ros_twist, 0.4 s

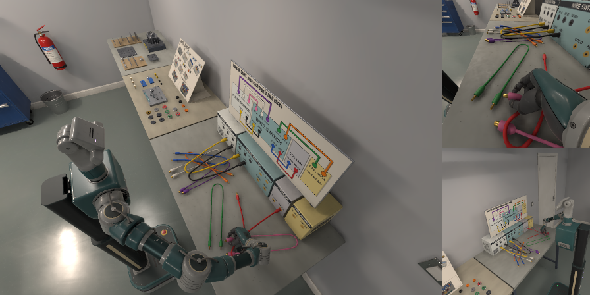R 461 -347 880, -49 25 -83, 42 91 3, 6, tips 14 32 125, 18 60 126, 7 45 63, -10 43 56, -22 42 51. Base. Camera 260 -613 1979, 31 57 -76, 88 -47 1

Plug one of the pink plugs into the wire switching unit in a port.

twist: {linear: {x: 0.021, y: 0.063, z: 0.122}, angular: {x: -0.14, y: 0.15, z: 0.70}}
gripper: {position: 0.000}
thumb: {thumb_x: 0.002, thumb_y: 0.019, thumb_z: -0.014}
index: {index_x: 0.005, index_y: -0.019, index_z: -0.014}
middle: {middle_x: 0.000, middle_y: 0.000, middle_z: 0.000}
ring: {ring_x: 0.000, ring_y: 0.000, ring_z: 0.000}
little: {little_x: 0.000, little_y: 0.000, little_z: 0.000}
cmd_vel: {linear: {x: 0.000, y: 0.000}, angular: {z: 0.000}}
